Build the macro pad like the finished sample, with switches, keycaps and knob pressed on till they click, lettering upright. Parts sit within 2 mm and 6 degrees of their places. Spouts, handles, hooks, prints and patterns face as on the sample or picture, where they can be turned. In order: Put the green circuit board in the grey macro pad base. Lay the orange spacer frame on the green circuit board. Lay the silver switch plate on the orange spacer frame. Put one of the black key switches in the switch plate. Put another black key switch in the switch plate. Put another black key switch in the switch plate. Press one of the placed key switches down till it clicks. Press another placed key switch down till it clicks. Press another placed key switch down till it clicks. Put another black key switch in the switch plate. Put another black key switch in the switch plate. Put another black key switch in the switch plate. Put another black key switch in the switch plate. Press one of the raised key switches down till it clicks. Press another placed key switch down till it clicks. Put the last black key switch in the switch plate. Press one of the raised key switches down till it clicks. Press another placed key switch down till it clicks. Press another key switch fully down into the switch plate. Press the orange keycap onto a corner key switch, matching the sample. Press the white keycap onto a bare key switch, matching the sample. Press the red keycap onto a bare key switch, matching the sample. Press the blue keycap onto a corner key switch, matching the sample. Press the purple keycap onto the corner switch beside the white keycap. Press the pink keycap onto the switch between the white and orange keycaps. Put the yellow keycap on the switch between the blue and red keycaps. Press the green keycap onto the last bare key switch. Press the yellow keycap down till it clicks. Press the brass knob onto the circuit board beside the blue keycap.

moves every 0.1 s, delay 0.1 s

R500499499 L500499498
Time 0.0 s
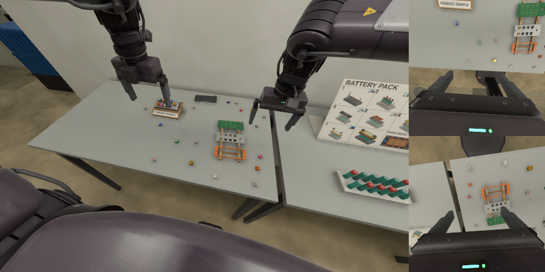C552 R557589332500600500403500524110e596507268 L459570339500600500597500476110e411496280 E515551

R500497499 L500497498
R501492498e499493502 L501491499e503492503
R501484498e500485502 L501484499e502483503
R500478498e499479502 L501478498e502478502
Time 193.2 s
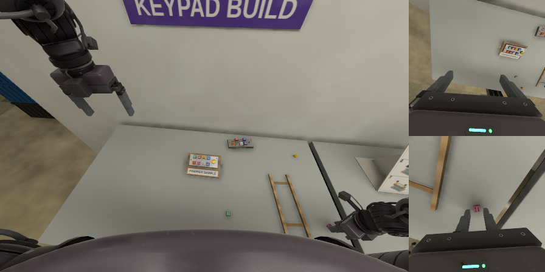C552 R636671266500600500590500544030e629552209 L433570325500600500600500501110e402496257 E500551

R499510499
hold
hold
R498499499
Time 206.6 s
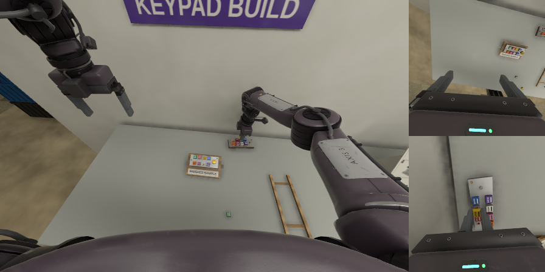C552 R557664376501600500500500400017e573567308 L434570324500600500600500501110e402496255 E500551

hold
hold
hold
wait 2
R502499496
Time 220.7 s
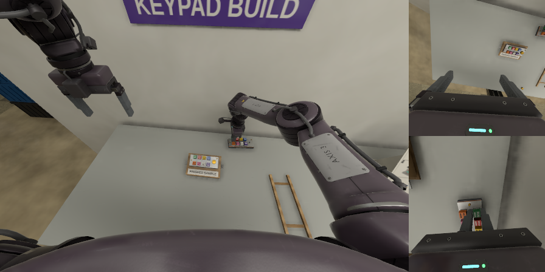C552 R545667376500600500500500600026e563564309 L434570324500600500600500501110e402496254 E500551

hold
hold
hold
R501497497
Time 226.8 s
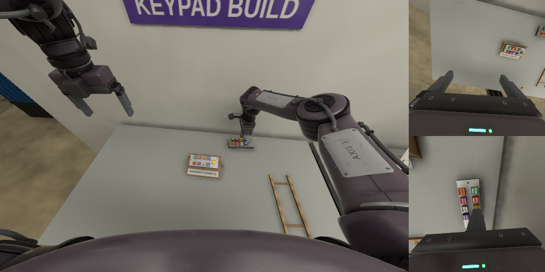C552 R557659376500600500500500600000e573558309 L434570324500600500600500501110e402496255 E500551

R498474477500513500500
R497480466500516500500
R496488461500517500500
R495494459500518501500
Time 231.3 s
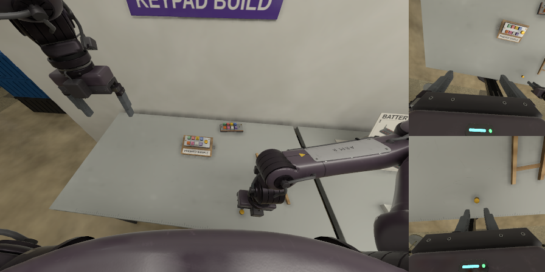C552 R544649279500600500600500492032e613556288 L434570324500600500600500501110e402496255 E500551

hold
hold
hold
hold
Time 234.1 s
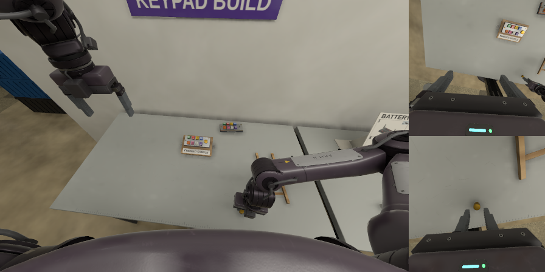C552 R544664280500600500597500474032e612565288 L434570325500600500600500501110e402496256 E500551

R500506499501518500500e499503500
R500505499500518500500
R500505499500517500500
R500505499500517500500
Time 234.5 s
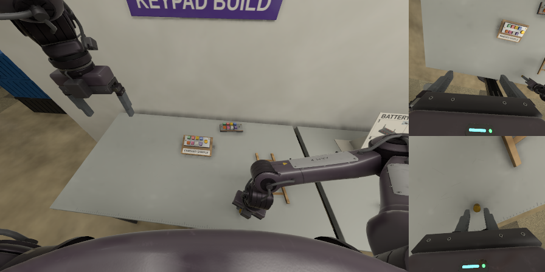C552 R544667280500600500586500449032e611567288 L434570325500600500600500501110e402496256 E500551

R500505499500517500500
R500504499500517500500
R500504499500517500500
R500504499500517500500
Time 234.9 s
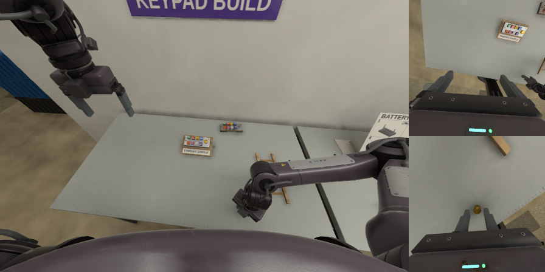C552 R544669280500600500570500428032e612570287 L434570325500600500600500501110e402496256 E500551

R500504499500517500500
R500504499500517500500
R500503499501517500500e500502500
R500503499501517500500
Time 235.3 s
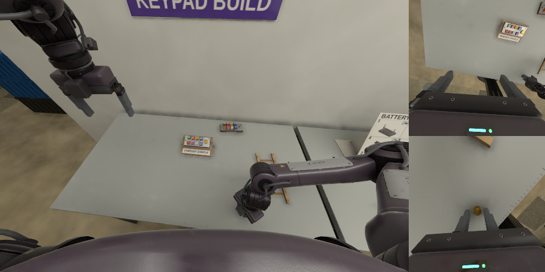C552 R544671280500600500548500412032e612572285 L434570325500600500600500501110e402496256 E500551

R500503499500517500500
R501503499500518500500
R501502499500517500500
R500502499500516500500
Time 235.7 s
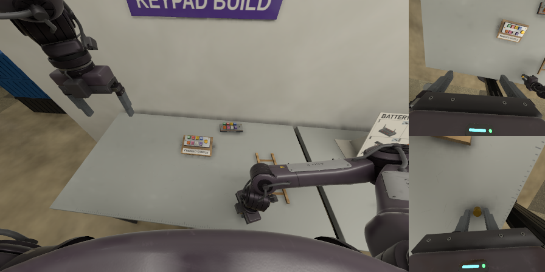C552 R544672280500600500523500403032e612573285 L434570325500600500600500501110e402496256 E500551

R500502499500514500500
R500501499500510500500
R500501499
R500501499500501500500
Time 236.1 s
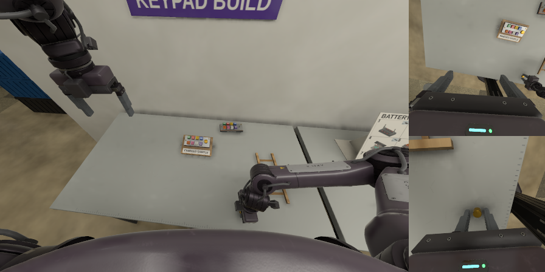C552 R544673280500600500502500400032e613575284 L434570325500600500600500501110e402496256 E500551

R500500499
hold
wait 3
R499499499
hold
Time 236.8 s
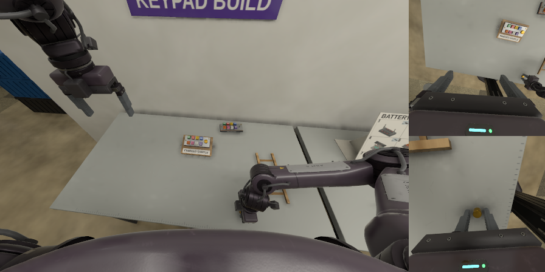C552 R544674280500600500501500400032e612575284 L434570325500600500600500501110e402496256 E500551

hold
R500499499
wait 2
R501500499
R502500499500500500468
hold
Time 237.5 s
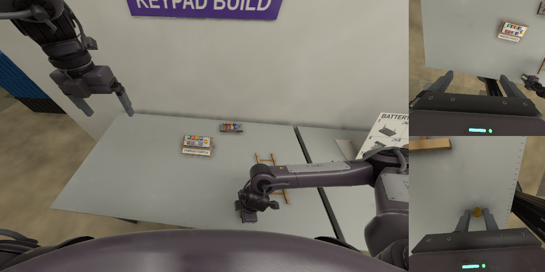C552 R544673280500600500501500400032e612575284 L434570325500600500600500501110e402496256 E500551

hold
hold
hold
hold
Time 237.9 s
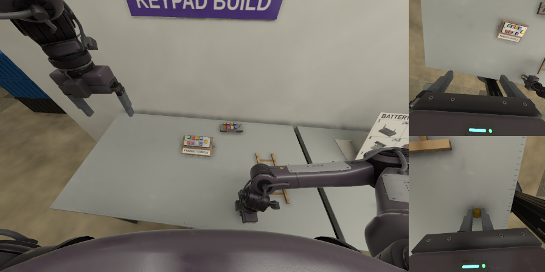C552 R544673280500600500501500400019e613575284 L434570325500600500600500501110e402496256 E500551

R500498499
R500489499
R501478500e503487503
R502465504
R502456510
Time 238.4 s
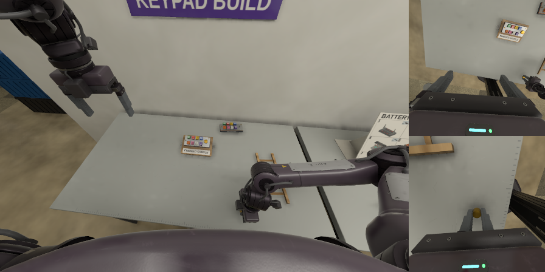C552 R544669280500600500501500400019e613572284 L433570325500600500600500501110e402496256 E500551

R505457521500500500500e504465505
R508464532e502458505
R510477543e501468502
R511490549
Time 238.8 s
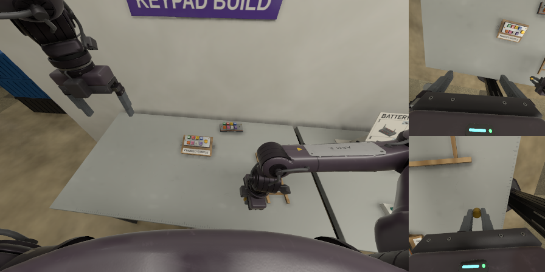C552 R546651289500600500501500400019e615558285 L434570325500600500600500501110e402496256 E500551

R512497551
R512499551
R512500551
R512499551e489496513
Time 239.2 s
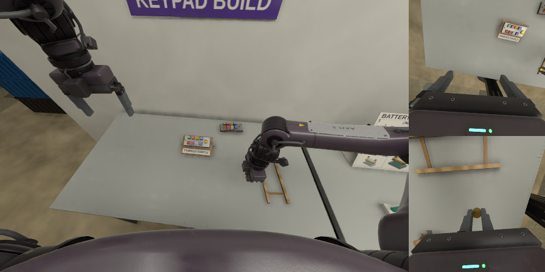C552 R551648312500600499501499400019e615553286 L433570325500600500600500501110e402496255 E500551

R512499551e486495515
R511499551e484497517
R511499550501501500500e481499517
R512499551e478500519
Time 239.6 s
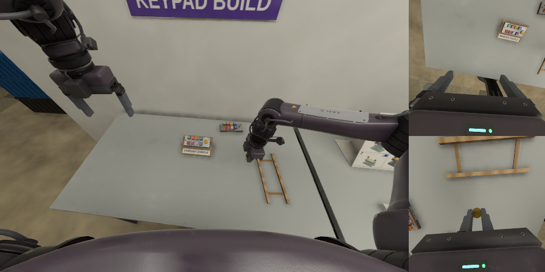C552 R556649335500600499501499400019e609552292 L434570325500600500600500501110e402496255 E500551

R512499550e474501520
R512499548e470502520
R511499542e470503520
R508499535
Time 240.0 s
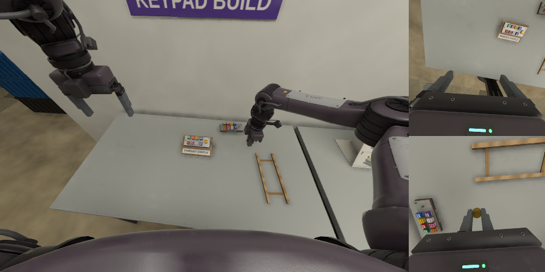C552 R561648358500600499500499400019e598552300 L433570324500600500600500501110e402496255 E500551

R506499525
R505499516
R503499507
R501499501
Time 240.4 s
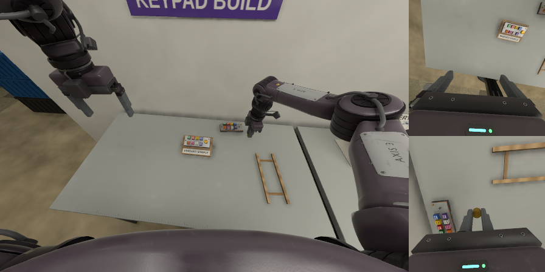C552 R564648370500600500500500400019e588553304 L434570324500600500600500501110e402496255 E500551

hold
hold
R500499498
B505501500
B514501500
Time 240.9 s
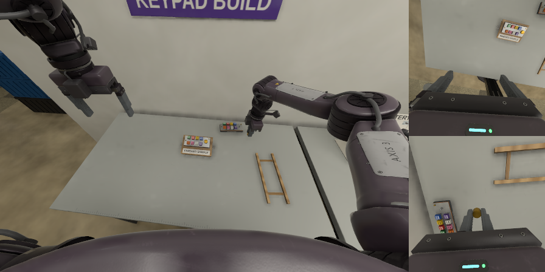C552 R564648371500600500500500400019e588553305 L434570324500600500600500501110e402496255 E500551

B524502501
B532503501
B538504501
B540504500
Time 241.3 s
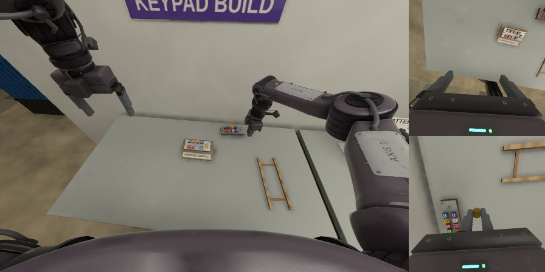C552 R564648372500600500500500400019e586554307 L433570326500600500600500501110e402496257 E500551

B539504501
B535504501
B529504501
B521503500
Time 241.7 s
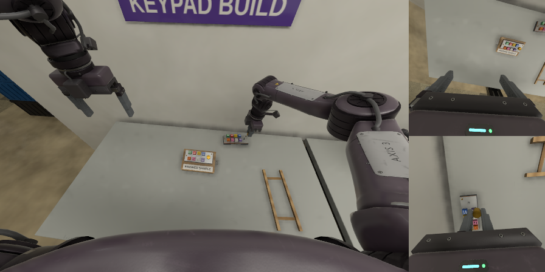C552 R564649370500600500500500400019e588553303 L434570324500600499600500501110e402496253 E500551

B511501500
hold
hold
R501507496 B500500500
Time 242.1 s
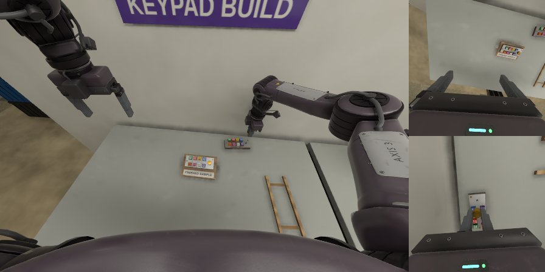C552 R564649370500600500500500400019e589553303 L434570323500600499600500501110e402496253 E500551

R501518498
R500527500
R500530501
R500525499
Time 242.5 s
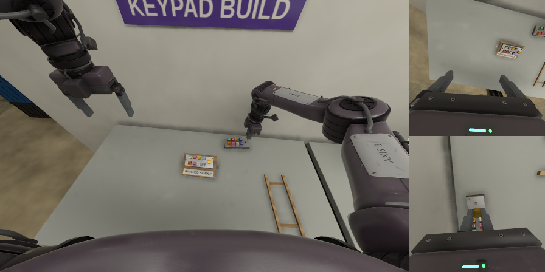C552 R564655371500600500500500400019e586557306 L434570325500600500600500501110e402496256 E500551

R501515497
R501506496
hold
hold
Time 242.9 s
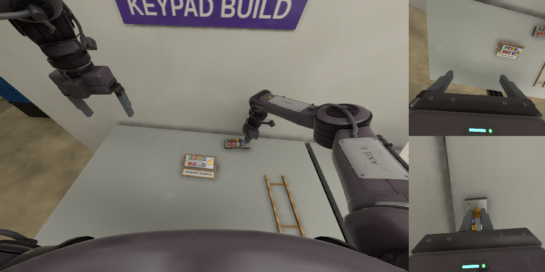C552 R564664371500600500500500400019e584562305 L434570324500600500600500501110e401496254 E500551

hold
R500501500
R500502500
R501502499501500500500
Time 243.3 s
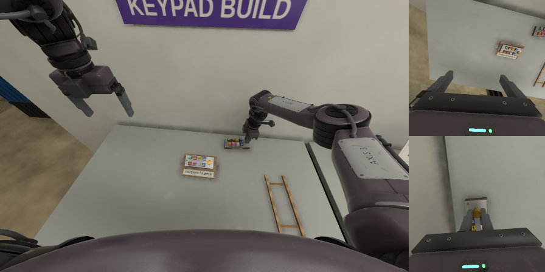C552 R564664371500600500500500400019e583562306 L434570324500600500600500501110e402496255 E500551

R501502498
R501502498
R500503499
R500506499
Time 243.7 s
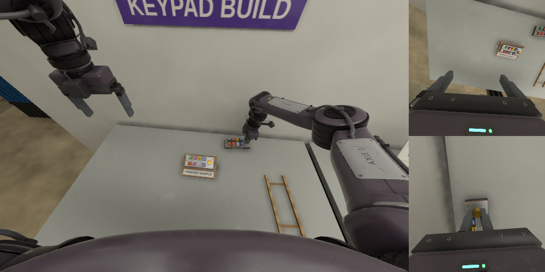C552 R564665371500600501500501400019e583563306 L434570324500600500600500501110e402496255 E500551

R500508498
R500508498
R500509498
R501510498
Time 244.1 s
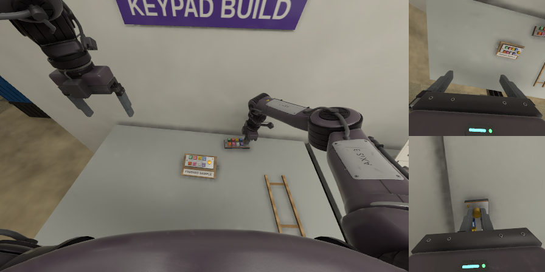C552 R564667372500600501500501400019e582565306 L434570325500600500600500501110e402496255 E500551

hold
hold
hold
hold
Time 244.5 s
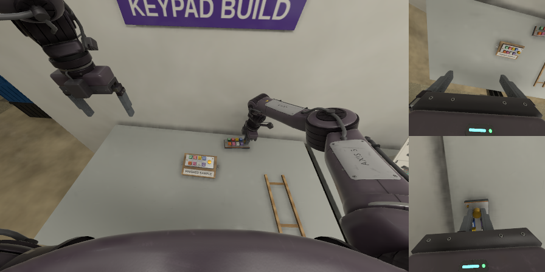C552 R565668373500600501500501400019e581565307 L434570325500600500600500501110e402496257 E500551

R501504498
R501500498500500500510
R501499498500500500509
hold
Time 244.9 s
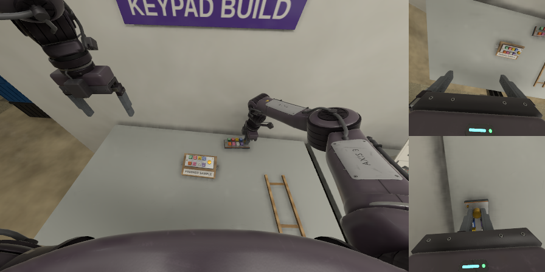C552 R564668371500600500501500400018e582565306 L434570325500600499600500501110e402496256 E500551

hold
R500499498
hold
R500497498
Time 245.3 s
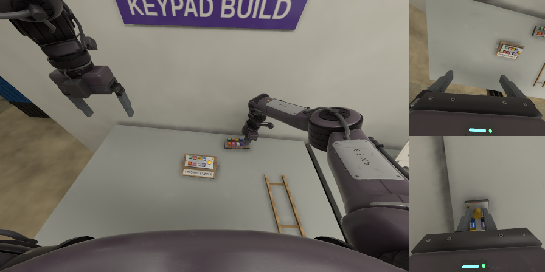C552 R564668371500600501500501400028e582565306 L434570324500600500600500501110e402496255 E500551

R500489498
R501479498500500500533
R503467497
R506459495
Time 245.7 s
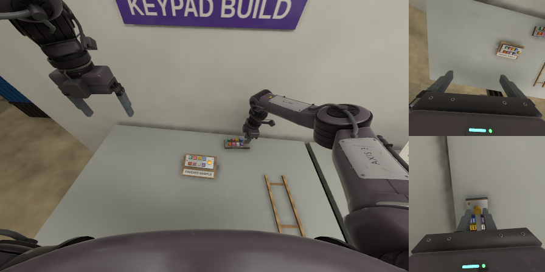C552 R565661371500600501501501400028e584562305 L434570324500600500600500501110e402496255 E500551

R515459491
R524466487e523479490
R528480486e521486489
R528493486e517495489
